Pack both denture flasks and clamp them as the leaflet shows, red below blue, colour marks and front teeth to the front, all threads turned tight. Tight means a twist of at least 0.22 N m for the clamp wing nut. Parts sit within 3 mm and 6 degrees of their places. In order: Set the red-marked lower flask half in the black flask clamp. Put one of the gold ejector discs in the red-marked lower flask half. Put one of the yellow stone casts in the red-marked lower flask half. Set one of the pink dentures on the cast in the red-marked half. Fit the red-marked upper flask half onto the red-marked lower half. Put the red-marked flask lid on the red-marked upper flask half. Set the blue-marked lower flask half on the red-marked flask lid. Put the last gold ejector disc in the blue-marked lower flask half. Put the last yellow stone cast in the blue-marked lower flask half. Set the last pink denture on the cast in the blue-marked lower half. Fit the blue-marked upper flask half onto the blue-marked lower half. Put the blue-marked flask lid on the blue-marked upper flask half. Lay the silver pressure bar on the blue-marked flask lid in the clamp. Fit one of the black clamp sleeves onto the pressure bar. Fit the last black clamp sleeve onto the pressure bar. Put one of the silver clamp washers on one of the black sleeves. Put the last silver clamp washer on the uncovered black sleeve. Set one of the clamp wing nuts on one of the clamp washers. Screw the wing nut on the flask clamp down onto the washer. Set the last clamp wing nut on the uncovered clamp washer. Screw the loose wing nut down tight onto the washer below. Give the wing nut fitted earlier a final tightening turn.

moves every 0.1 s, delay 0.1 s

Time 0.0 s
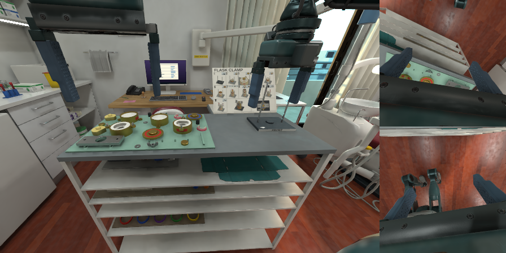C528 R553524334500600500597500526110e602490282 L472513306499600500404499473110e424475252 E485528

hold
R500499500 L500499500
R500495500e500495500 L500495500e500495500
R500490500e500489500 L500490500e500489500
R500485500e500484500 L500485500e500484500
R500481500e500481500 L500481500e500481500
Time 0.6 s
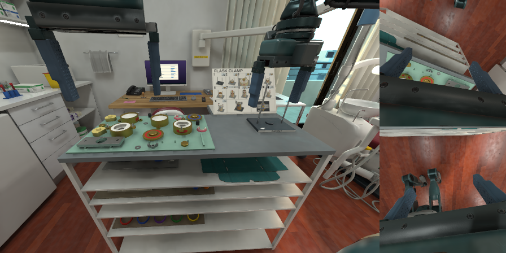C528 R553524334500600500597501526110e602490282 L473513306499600500404499473110e424475252 E485528

R500477500e499479500 L500477500e501479500
R500475500e498478500 L500475500e501479500
R500476500e499478500 L500476500e501480501
R500479500e500479500 L500479500e500480500
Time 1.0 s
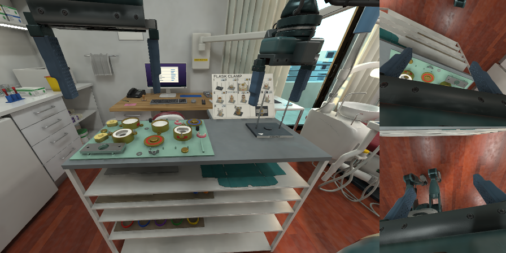C528 R553523334500600500597500526110e602489282 L472512306499600500404499473110e424475252 E485528

R500480500e500479500 L500480500e500479500
R500479500e500479500 L500479500e500479500
R500479500e500479500 L500479500e500479500
R500480500e500480500 L500480500e500480500
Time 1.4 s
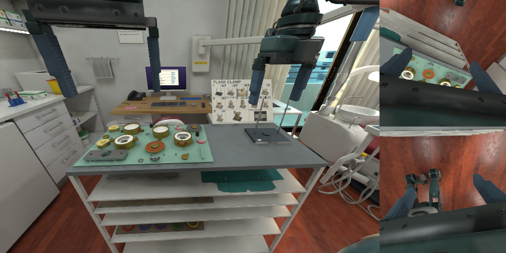C528 R553523334500600500597500526110e602489282 L473511306499600500404499473110e424475252 E485528

R500480500e500480500 L500480500e500480500
R500480500e500480500 L500480500e500480500
R500481500e501481500 L500481500e500480500
R500480500e500480500 L500480500e500480500
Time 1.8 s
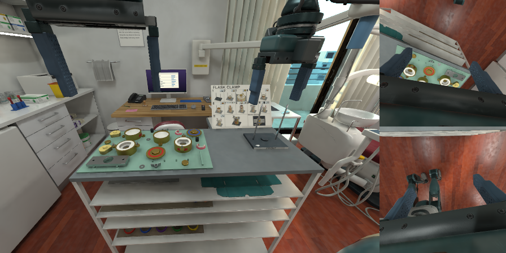C528 R553523334500600500597500526110e602489282 L473511306499600500404499473110e424475252 E485528

R500481500e500480500 L500481500e499480500
R500481500e500480500 L500480500e499480500
R500481500e500480500 L500480500e500480500
R500480500e500480500 L500481500e500480500
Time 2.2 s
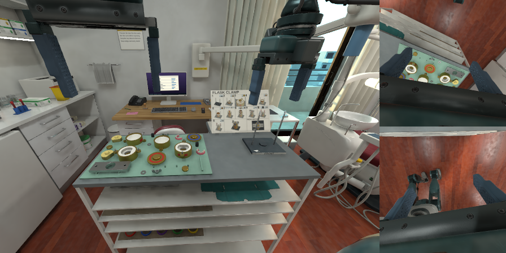C528 R553523334500600500597500526110e602489282 L473511306499600500404499473110e424475252 E485528

R500479500e500480500 L500480500e500480500
R500480500e500480500 L500480500e500480500
R500480500e500480500 L500479500e500480500
R500480500e500480500 L500480500e500480500
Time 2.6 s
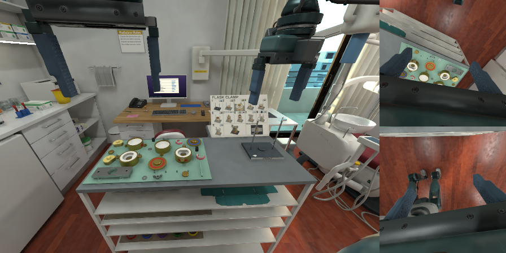C528 R553523334500600500597500526110e602489282 L473511306499600500404499473110e424475252 E485528

R500481500e500481500 L500481500e500480500
R500484500e501482500 L500484500e499481500
R500488500e502484501 L500488500e498482500
R500493500e502490501 L500493501e498488500
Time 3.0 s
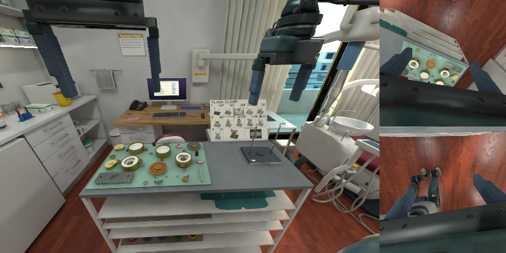C528 R553523334500600500597500526110e602489282 L473512306499600500404499473110e424475252 E485528

hold
hold
hold
hold
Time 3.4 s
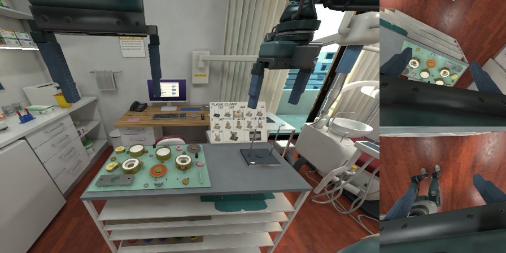C528 R553525334500600500597500526110e603490282 L472513306499600500404499473110e424475252 E485528

R500499500 B501499499
B504497493
L500500500 B509492484
B515487473
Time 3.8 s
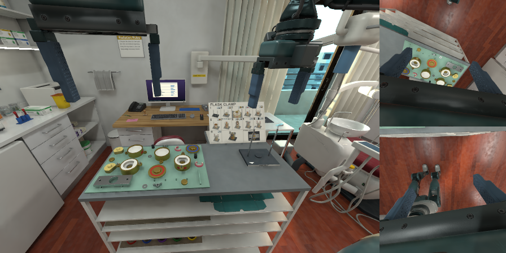C528 R553524334500600500597500526110e602490283 L473513306499600500404499473110e424475252 E485528

B520481463
B525477454
B530473447
B533469439
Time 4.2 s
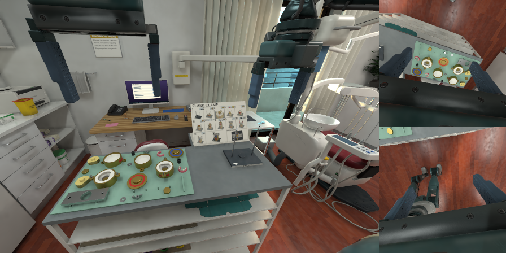C528 R553525334500600500597500526110e601490282 L472513306499600500404499473110e422475249 E485528

B535466434
B538463430
B540461426
B540460424
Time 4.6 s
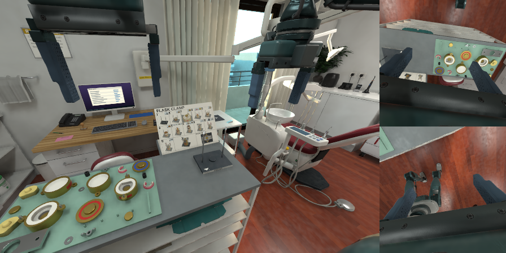C528 R553525334500600500597500526110e600490282 L472513306499600500404499473110e422475247 E485528

B540461424
B540462425
B539463428
B536464432
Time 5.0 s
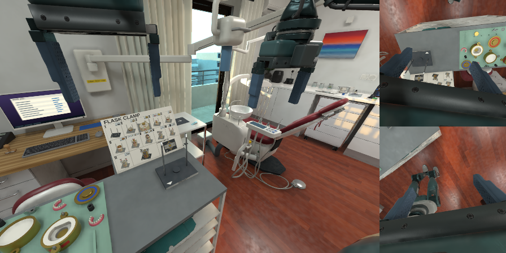C528 R553525334499600500597501526110e600490282 L472513306499600500404499473110e422475247 E485528

B533467437
B530471443
B527476452
B522481461
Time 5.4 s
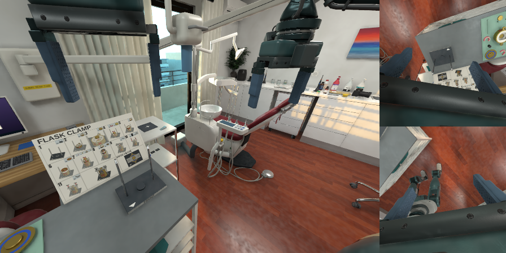C528 R553525334499600500597501526110e600490282 L472513306499600500404499473110e422475249 E485528

B517485470
B511490479
B506495489
hold
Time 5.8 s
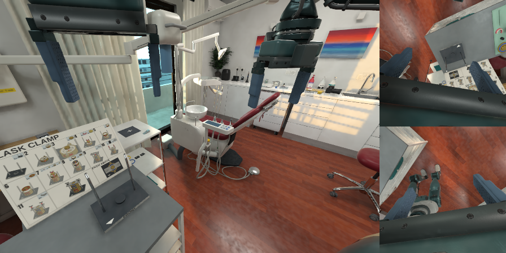C528 R553525334499600500597501526110e602490282 L472513306499600500404499473110e423475251 E485528

hold
hold
hold
hold
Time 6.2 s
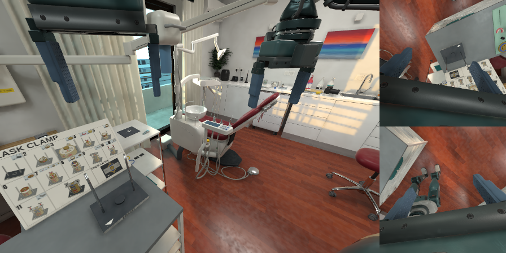C528 R553525334500600500597500526110e603490282 L472513306499600500404499473110e424475252 E485528

hold
hold
E503501
E519506
E548515
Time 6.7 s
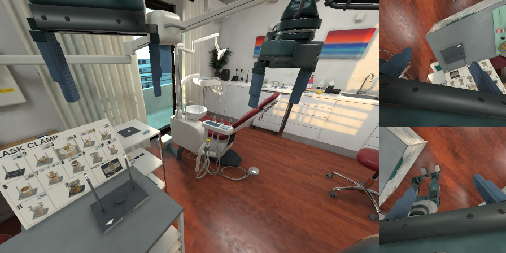C528 R554525334500600500597500525110e603490281 L473513307499600500403499474110e424475253 E485528

E582525
E612534
E631540
E638541
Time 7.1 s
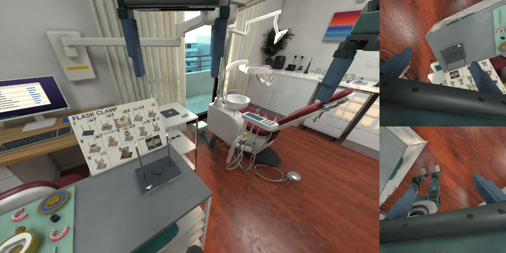C534 R586523310500600500599500490110e614488243 L501511313499600500400499509110e436473280 E506534

E629539
E606532
E573522
hold
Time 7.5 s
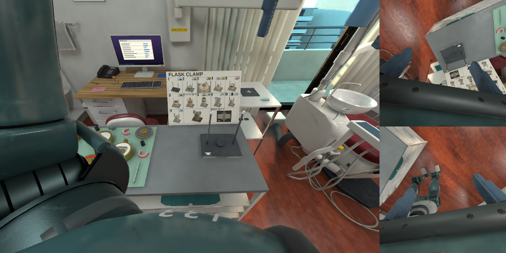C543 R614520257500600500580500440110e604485186 L543508303499600501419499559110e470470308 E537543

hold
hold
hold
hold
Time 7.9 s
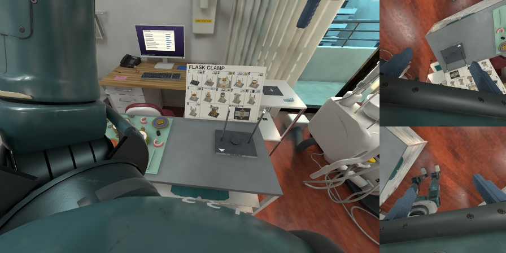C545 R616519247500600500574500433110e599484177 L549508299499600501425499566110e477470311 E542545

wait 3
L499500502
L497500505499500500500
L495501508498500499500
L494502512497500499500e493507516
L492502515496499499500e491511521
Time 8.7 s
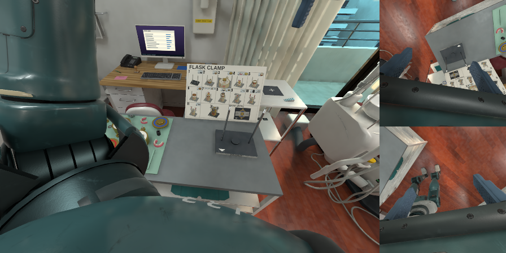C545 R616519247500600500574500433110e599484177 L548508301500600499425501566110e476471313 E542545

L490503518495499498500e488513522
L487504521495499498500e485515524
L485506525495498498500e483517526
L483508528495497497500e480521527
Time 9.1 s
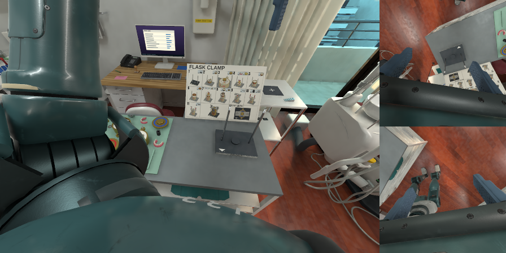C545 R616519247500600500574501433110e599484177 L543509309503600492425507565110e471476322 E542545

L481510530494497496500e477525528
L479513532494496496500e474528528
L476516534494496497500e472531526
L473518535494494497500e469534523
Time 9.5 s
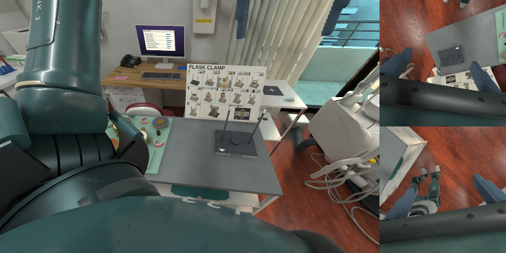C545 R616519247500600500574501433110e599484177 L535514322509598484422517560110e460487334 E542545

L470521535495493496500e466537520
L467524535496492496500e463540516
L464527535496490497500e462541511
L461528533496489497500e461540505
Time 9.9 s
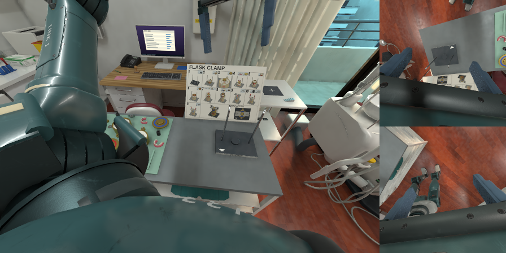C545 R616519247500600500574501433110e599484177 L522523337517596478418526551110e445503343 E542545

L457530530497488498500e459540499
L454532527498487499500e458538493
L452532524499486500500e458536487
L449532521499484501500e458533481
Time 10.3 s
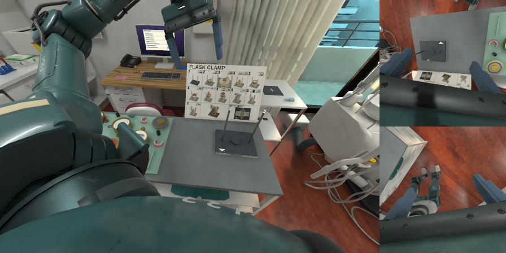C545 R616519247499600500574501433110e599484177 L504536350525594477411532534110e427521343 E542545

L448532517500484503500e460530477
L447529512501484504500
L446527507501484505500
L446524503501484506500
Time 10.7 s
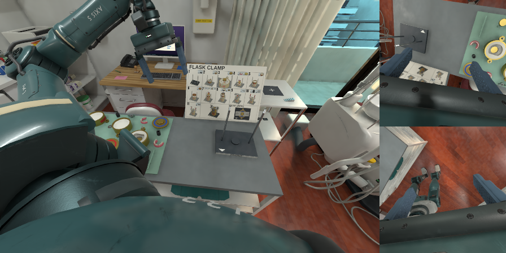C545 R616519247499600500574501433110e599484177 L481550358527595483405529511110e409534333 E542545

Re500500500 L446522500502485507500e470512464
L449519497502486507500e473506463
L451515493502486508500e477503463
L455511491502487508500e480502464
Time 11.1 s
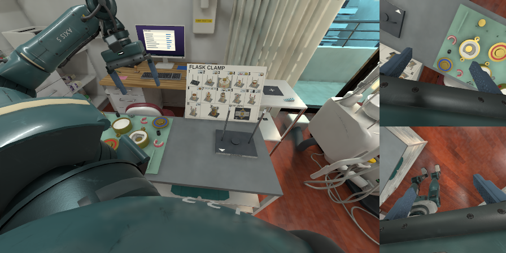C545 R616519247500600500574500433110e599484177 L458560358521597491403520489110e396540317 E542545

L458509490502488508500e486499469
L461507490502489509500e488497471
L466504490502490508500e490496473
L472502489501492507500e493496478
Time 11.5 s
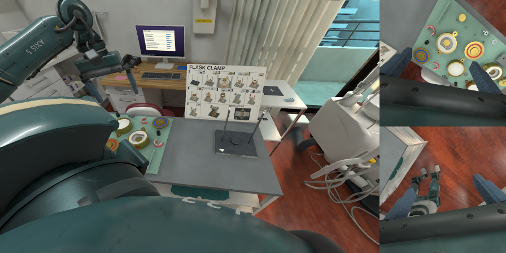C545 R616519247500600500574500433110e599485177 L439564354511599497405509471110e389540302 E542545

L477501491501493506500e495496482
L482501493501495505500e496496485
L487500494501496503500e497497488
L492500496500498502500
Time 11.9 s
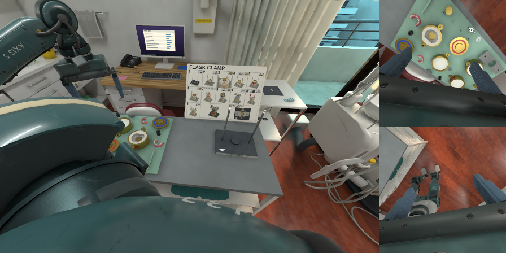C545 R616519247500600500574500433110e599484177 L428565350502600500408502461110e387538293 E542545

hold
L499500500
hold
hold
L504512504e500490498
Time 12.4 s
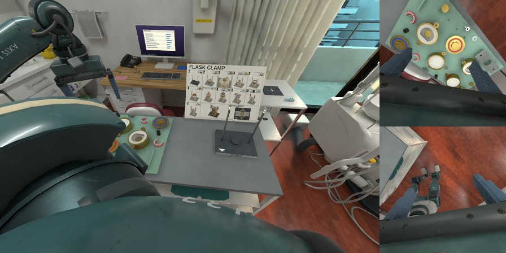C545 R616519247500600500574500433110e599484177 L426565348500600500408500460110e386538291 E542545

L509526509500499500500e500480497
L513539513e502482504
L516547516e503495513
L518552517
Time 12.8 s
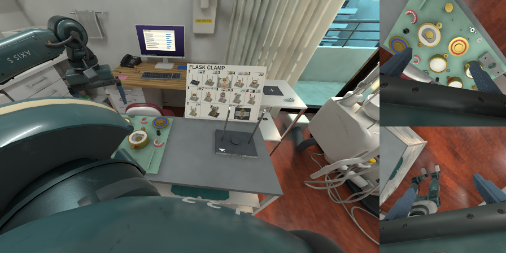C545 R616519247500600500574500433110e599484177 L429575352500600499409500459110e386532292 E542545

L517554517
L515554515
L512552512
L508544508501500500500
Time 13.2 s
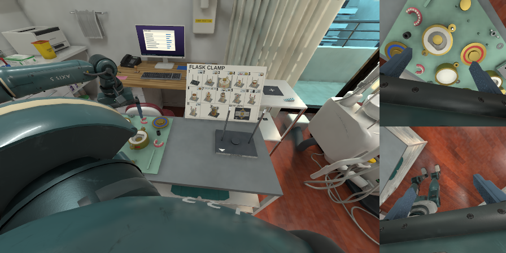C545 R616519247500600500574500433110e599484177 L436598359500600499409500459110e389532302 E542545

L504532504e504505511
L501517501
hold
L500500500
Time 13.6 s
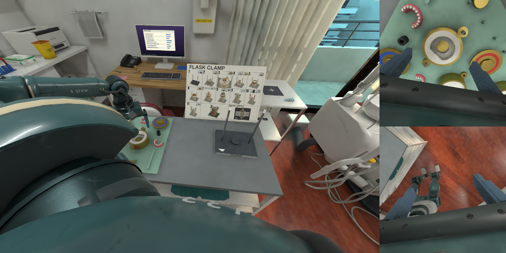C545 R616519247500600500574500433110e599484177 L439613361500600500409500459110e391533307 E542545

hold
L500502500
L501512500500501500500
L501522500
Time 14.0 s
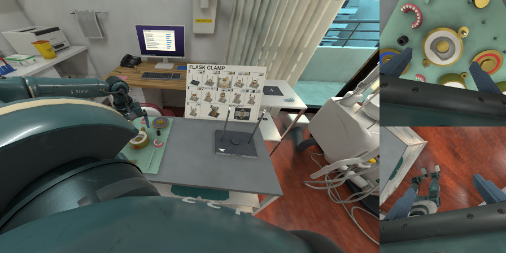C545 R616519247500600500574500433110e599484177 L439614361500600500409500459110e391533307 E542545

L501523500500501500500
L500518500
L500514500
L500513500
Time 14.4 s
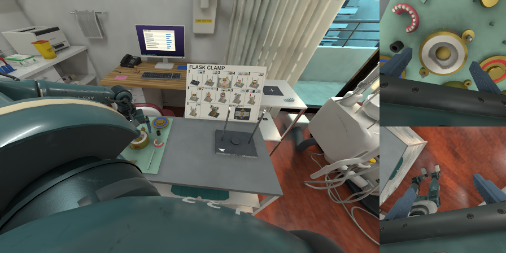C545 R616519247500600500574500433110e599484177 L439623361500600500408500460110e393534311 E542545

L500513500
L500512500
L499508500
hold
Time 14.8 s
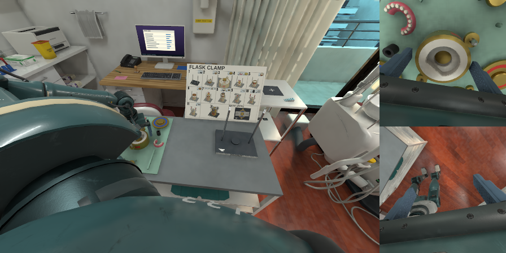C545 R616519247500600500574500433110e599484177 L439628360500600500408500460110e394534313 E542545

hold
L501499500500500500478
hold
hold
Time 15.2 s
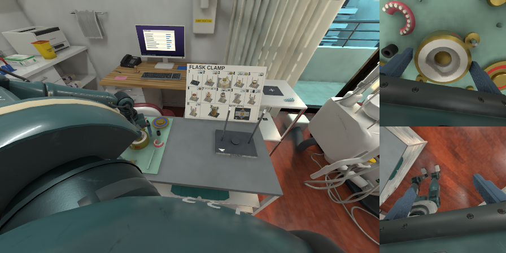C545 R616519247500600500574500433110e599484177 L439628361500600500408500460103e395534314 E542545

hold
hold
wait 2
L500500500501500500504
hold
